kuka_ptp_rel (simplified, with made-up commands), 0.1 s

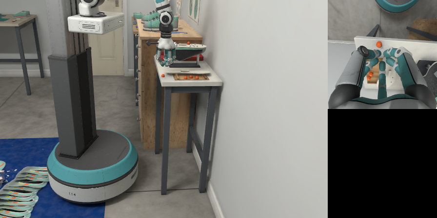R joints -4 34 125 1 20 -56, 474 40 895, 0 0 -100, 50 87 0, 19, tips 0 -18 145, 17 -5 145, 10 14 145, -10 14 145, -17 -5 144. Torso joints 772. Camera 830 -1531 1379, -20 88 -43, 97 23 3

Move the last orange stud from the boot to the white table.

PTP_REL {A1 -2.29, A2 -1.92, A3 -1.03, A4 0.32, A5 2.90, A6 4.28}
GRIP(13.6)
SET_thumb({thumb_x 0.0, thumb_y 3.2, thumb_z -1.4})
SET_index({index_x -5.3, index_y 1.6, index_z -2.9})
SET_middle({middle_x -3.2, middle_y -4.2, middle_z -3.0})
SET_ring({ring_x 3.2, ring_y -4.6, ring_z -2.9})
SET_little({little_x 4.8, little_y 1.2, little_z -2.1})
